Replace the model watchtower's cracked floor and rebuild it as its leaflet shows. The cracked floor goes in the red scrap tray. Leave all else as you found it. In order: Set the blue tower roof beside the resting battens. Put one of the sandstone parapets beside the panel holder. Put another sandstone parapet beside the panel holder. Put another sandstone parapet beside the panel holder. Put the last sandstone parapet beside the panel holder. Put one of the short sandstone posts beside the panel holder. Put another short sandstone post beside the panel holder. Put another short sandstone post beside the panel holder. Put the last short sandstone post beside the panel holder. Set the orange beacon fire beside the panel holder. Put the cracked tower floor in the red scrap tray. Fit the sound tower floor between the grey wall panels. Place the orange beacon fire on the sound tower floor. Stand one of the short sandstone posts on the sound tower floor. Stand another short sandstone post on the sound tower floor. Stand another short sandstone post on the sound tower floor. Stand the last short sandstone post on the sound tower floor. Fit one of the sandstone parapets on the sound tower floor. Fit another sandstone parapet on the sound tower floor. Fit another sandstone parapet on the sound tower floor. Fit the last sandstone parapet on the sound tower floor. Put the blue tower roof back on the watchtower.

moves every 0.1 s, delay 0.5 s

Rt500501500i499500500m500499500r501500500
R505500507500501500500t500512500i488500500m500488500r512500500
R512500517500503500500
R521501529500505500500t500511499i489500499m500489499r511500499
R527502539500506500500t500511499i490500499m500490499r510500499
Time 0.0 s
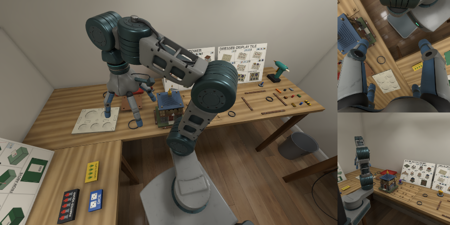C550 R464594338500600500411500454160t500407658i593500658m500593658r407500658e528549312

R531504545500507500500t500512500i489500500m500489500r511500500
R533504547501508500500t500512500i488500500m500488500r512500500
R534505547501508500500t500513500i488500500m500488500r512500500
R534506548501507500500t500512500i488500500m500488500r512500500
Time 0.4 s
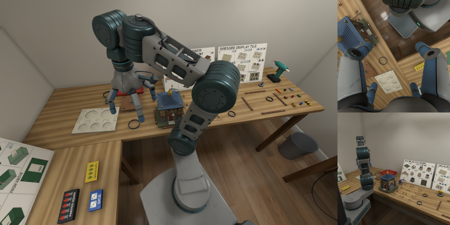C550 R467594343500600500410500457146t500418658i583500658m500583658r417500658e528549311

R533507548501507499500t500512500i488500500m500488500r512500500
R533508547501508499500t500512500i488500500m500488500r512500500
R531510545501508500500t500512500i488500500m500488500r512500500
R529513543501507500500t500512500i488500500m500488500r512500500
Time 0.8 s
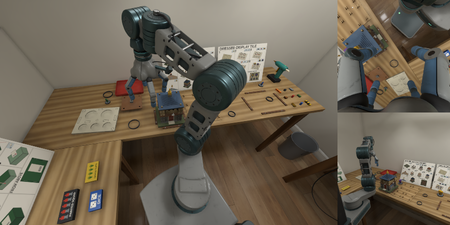C550 R480595361500600499406500467118t500433657i570500658m500570658r430500658e530548312

R522515532501505500500t500512500i488500500m500488500r512500500
R512516518501503500500t500512500i488500500m500488500r512500500
R505512506t500512500i488500500m500488500r513500500
R501506502t500511500i487500500m500487500r513500500
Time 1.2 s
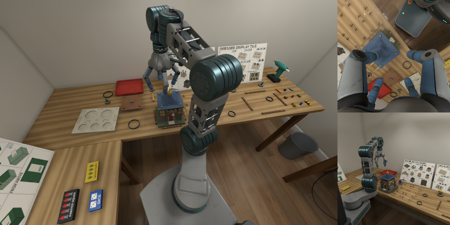C550 R494598381500600499403500477088t500448657i556500658m500556658r444500658e529548319

Rt500505500i488500500m500488500r512500500
Rt500503500i494500500m500494500r506500500
Ri498500499m500498499r502500499
Rt500506498i493500497m500493497r507500497
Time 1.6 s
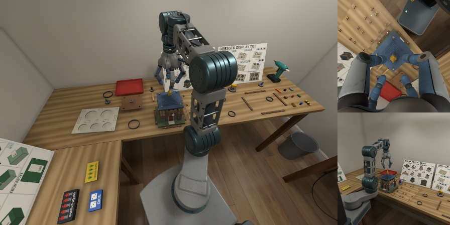C550 R502605392500600499401500483059t500464658i541500658m500541658r459500658e529549326

Rt500501500i498500500m500498500r502500500
Rt500503498i494500498m500494498r507500498
Rt500498501i501500501m500501501r498500501
Rt500498501r498500501
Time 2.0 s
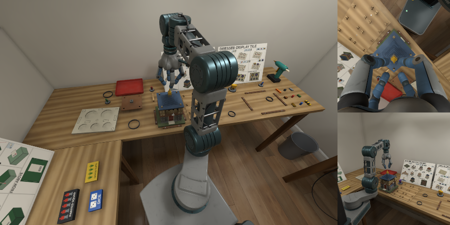C550 R502606393500600500401500483039t500472658i530500658m500530658r471500658e529549326

hold
R500505500500501500500
R500514500
R499523500
R499530499t500501500r501500500
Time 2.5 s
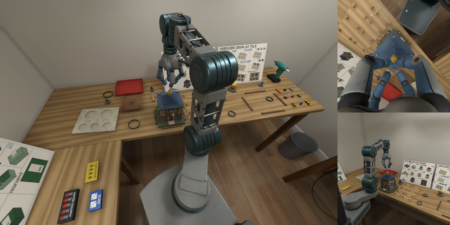C550 R502606393500600500401500483031t500475656i525500656m500525656r476500656e529549326

R500532500t500505500i496500500m500496500r505500500
R501531500
R500525500t500505500i496500500m500496500r505500500
R500518500t500505500i496500500m500496500r505500500
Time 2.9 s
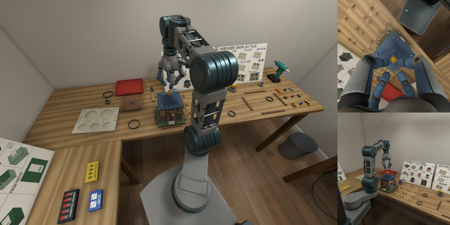C550 R502608393500600500401500484035t500473658i527500657m500527657r473500657e529549326

R500511500t500505500i496500500m500496500r505500500
Rt500505500i496500500m500496500r505500500
Rt500501500i496500500m500496500r500500499
Ri496500500m500501500r499500499
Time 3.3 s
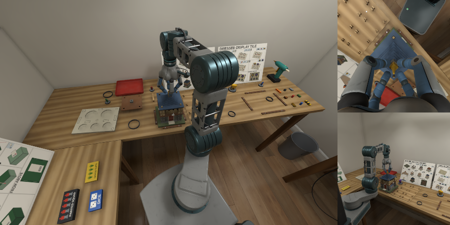C550 R502621393500600500401500484029t500477658i524500657m500524657r476500657e529549326

Rt500505498i496500498m500496498r506500497
Rt500510495i490500494m500488494r515500494
Rt500512494i487500492m500484492r518500492
R500494500i487500493m500485493r516500493
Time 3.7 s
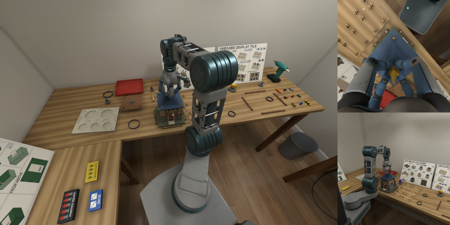C550 R502627393500600500401500484020t500482658i520500657m500520657r481500658e529549327

R500485500t500510495r515500493
R498476503t500511495i486500493m500485492r516500492
R495470508t500510495i487500494m500486493r515500493
R488472519t500511494i485500492m500484491r517500491
R480477532t500513493i483500491m500482490r519500490
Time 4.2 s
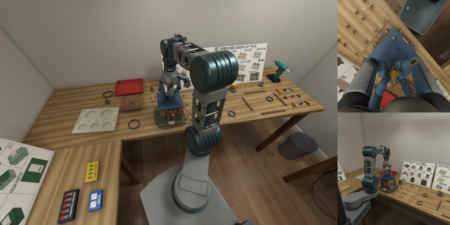C550 R502627393500600500401500484017t500483657i518500656m500519657r482500657e529549327

R473487542t500514493i481500490m500480489r521500489
R471497545
R472509544
R474519541
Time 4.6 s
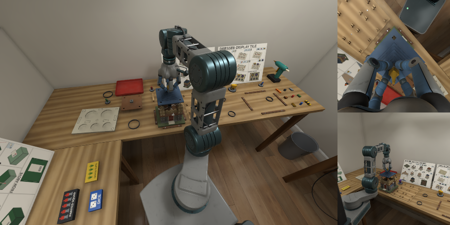C550 R501616395500600500401500484017t500483657i518500657m500519657r482500657e528549327

R477529537e473523532
R481537531
R485544524
R490549518
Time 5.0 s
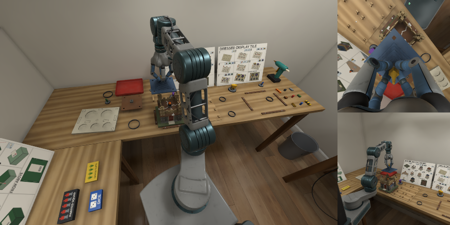C550 R490612412500600499401500484016t500483657i518500656m500519657r482500657e518554344

R493551512
R495552506
R498547502
R500540500
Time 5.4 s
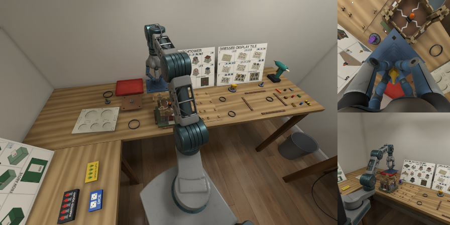C550 R481626427500600499401500484016t500483657i518500656m500519657r482500657e507565359

R501528499
R501517499
R501507500
R500502500
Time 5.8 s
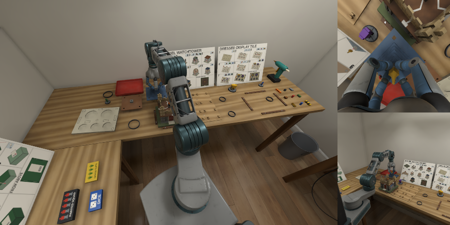C550 R478648431500600499401500484016t500483657i518500656m500519657r482500657e504571365

hold
hold
R500500500t500510495i486500493m499485493r515500492
Rt500503499i496500498m500496498r504500498
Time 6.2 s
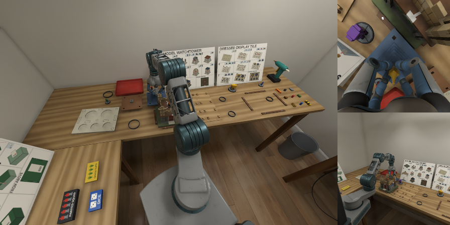C550 R478659431500600500401500484016t500483657i518500656m500519657r482500657e503574367

Rt500499500i501500500m500501500r499500500
Rt500497500i503500500m500503500r497500500
Rt500494500i505500500m500505500r495500500
Rt500490500i509500500m500509500r491500500
Rt500492500i506500500m500506500r493500500
Rt500496500m500503500r496500500
hold
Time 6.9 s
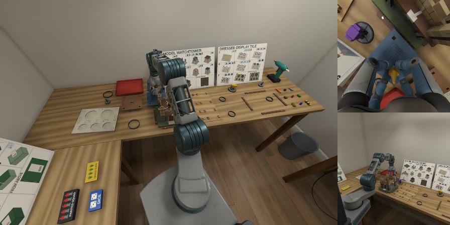C550 R478659432500600500401500484020t500482658i519500657m500520657r481500658e503574367

hold
R500491500t500505500i496500500m500496500r505500500
R500481500
R500470500t500505500m500496500
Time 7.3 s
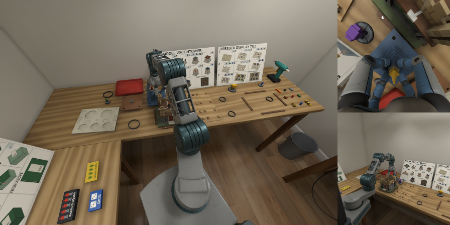C550 R478659431500600500401500484036t500472657i527500657m500528657r473500657e503574367

R501465499500501500500t500502499m500498499r503500499
R504467496500504500500t500506498i491500497m500491497r510500496
R510473490499507500500t500502499i498500499m500497499r503500499
R519475482499512500500t500505498i493500497m500492497r508500497
R528476474500516500500t500497501i503500502m500503502r495500502
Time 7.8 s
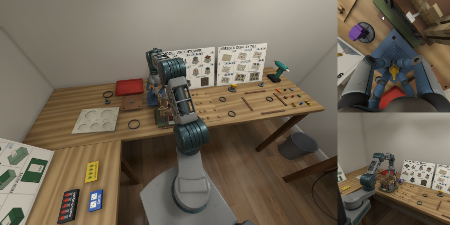C550 R478655432500600500401500484030t500476658i524500657m500525657r476500658e503573366

R533477468500518500500r495500502
R534479466499519500500
R535483466499519500500
R537486465499519500500e527483465
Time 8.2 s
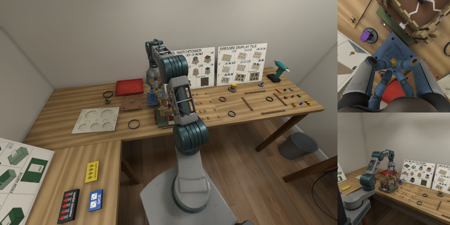C550 R480642430500600500401500489019t500481656i519500655m500519655r483500655e505568362

R537491463499519499500e526486464
R537498464499519499500
R532510468499518500500
R527521474499517500500
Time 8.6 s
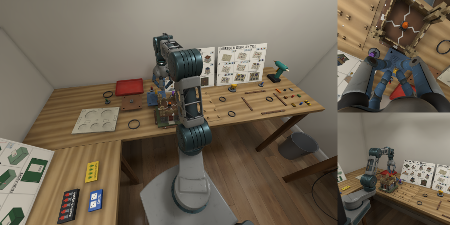C550 R493632417500600501401499515024t500478657i521500657m500521657r479500657e515557349

R516524485499512500500
R506520495499507500500
R501512499499503500500
R500506500
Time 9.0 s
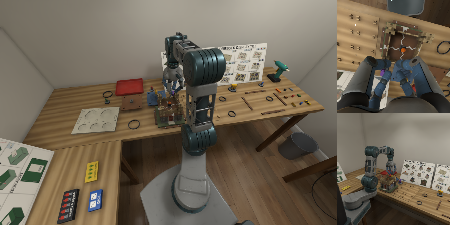C550 R508629402500600501409500542025t500478657i521500657m500522657r478500657e526550333

hold
hold
hold
hold
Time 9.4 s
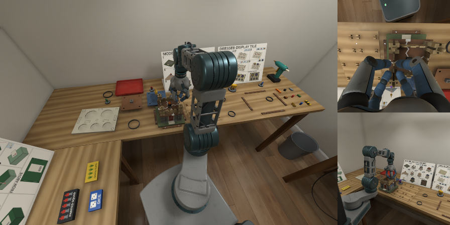C550 R516637395500600501418500558025t500478657i521500657m500522657r478500657e529549328

R500510500t500504500i495500500m500495500r504500500
R500521500
R500523501t500504500i495500500m500495500r504500500
R500519500t500504500i495500500m500495500r504500500
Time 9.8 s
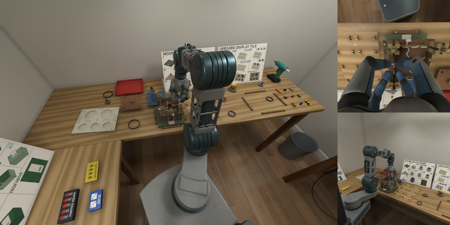C550 R516639395500600500419500558025t500478657i521500657m500522657r478500657e529549328

R500510500t500504500i495500500m500495500r504500500
Rt500504500i495500500m500495500r505500500
R500500500t500500501i499500500m500497500r505500500
Rt500502499i496500498m500496498r503500498
